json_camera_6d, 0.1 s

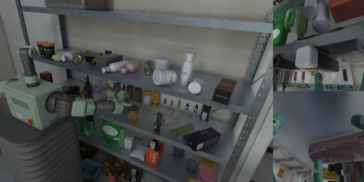R -224 96 1436, -20 75 63, -96 -1 -29, 116, tips 0 -66 147, 57 33 147, -57 33 147. L -816 55 1474, 38 65 66, -87 0 50, 142, tips 0 82 147, 71 -41 147, -71 -41 147. Base. Camera 1766, 5 -90 -44
{"right": {"position": [-0.224, 0.096, 1.436], "rotation": [0.211, 0.665, -0.716, -0.957, -0.008, -0.290], "gripper": 0.116, "thumb": [0.000, -0.066, 0.147], "index": [0.057, 0.033, 0.147], "middle": [-0.057, 0.033, 0.147]}, "left": {"position": [-0.816, 0.055, 1.474], "rotation": [-0.325, 0.760, -0.563, -0.865, 0.001, 0.501], "gripper": 0.142, "thumb": [0.000, 0.082, 0.147], "index": [0.071, -0.041, 0.147], "middle": [-0.071, -0.041, 0.147]}, "base": [0.000, 0.000, 0.000]}

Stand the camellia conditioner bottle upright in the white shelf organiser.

{"right": {"position": [-0.262, 0.097, 1.414], "rotation": [-0.002, 0.616, -0.788, -0.934, -0.282, -0.218], "gripper": 0.116, "thumb": [0.000, -0.066, 0.147], "index": [0.058, 0.033, 0.147], "middle": [-0.057, 0.033, 0.147]}, "left": {"position": [-0.816, 0.055, 1.474], "rotation": [-0.326, 0.761, -0.562, -0.865, 0.000, 0.501], "gripper": 0.142, "thumb": [0.000, 0.082, 0.147], "index": [0.071, -0.041, 0.147], "middle": [-0.071, -0.041, 0.147]}, "base": [0.000, 0.000, 0.000]}
